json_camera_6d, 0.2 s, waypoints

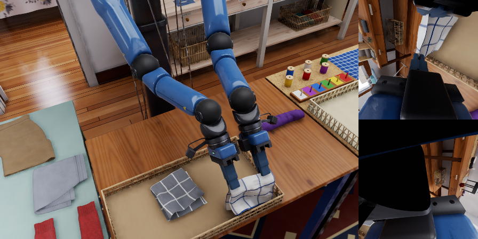R 157 187 824, 34 93 11, 26 2 -97, 5. L 254 153 850, 31 94 10, -26 -2 97, 4. Base. Camera 872, -7 -71 -70
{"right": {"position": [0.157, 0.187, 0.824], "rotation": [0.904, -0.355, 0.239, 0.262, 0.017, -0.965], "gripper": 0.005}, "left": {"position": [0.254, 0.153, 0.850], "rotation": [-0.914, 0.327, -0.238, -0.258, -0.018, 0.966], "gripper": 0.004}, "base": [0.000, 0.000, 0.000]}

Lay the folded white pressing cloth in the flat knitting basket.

{"right": {"position": [0.158, 0.194, 0.828], "rotation": [0.904, -0.356, 0.239, 0.261, 0.016, -0.965], "gripper": 0.000}, "left": {"position": [0.255, 0.160, 0.854], "rotation": [-0.915, 0.327, -0.238, -0.257, -0.016, 0.966], "gripper": 0.000}, "base": [0.000, 0.000, 0.000]}
